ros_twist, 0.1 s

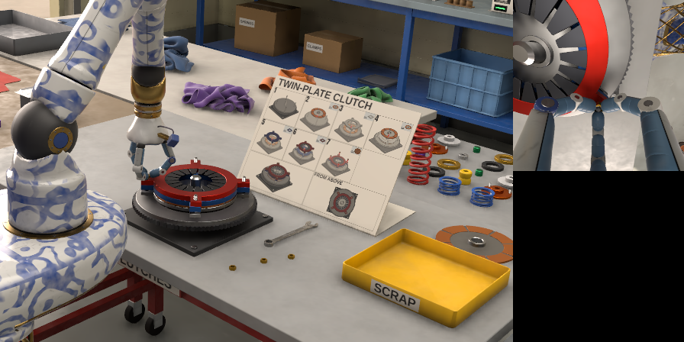R 423 142 104, -1 0 -100, -83 56 1, 10, tips 0 -13 132, 11 7 132, -11 6 132. Base. Camera -721 -1141 822, 71 60 -37, 66 -75 6

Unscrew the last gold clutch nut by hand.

twist: {linear: {x: 0.000, y: 0.000, z: 0.000}, angular: {x: 0.04, y: -0.01, z: 2.22}}
gripper: {position: 0.000}
thumb: {thumb_x: 0.000, thumb_y: 0.000, thumb_z: 0.000}
index: {index_x: 0.000, index_y: 0.000, index_z: 0.000}
middle: {middle_x: 0.000, middle_y: 0.000, middle_z: 0.000}
cmd_vel: {linear: {x: 0.000, y: 0.000}, angular: {z: 0.00}}
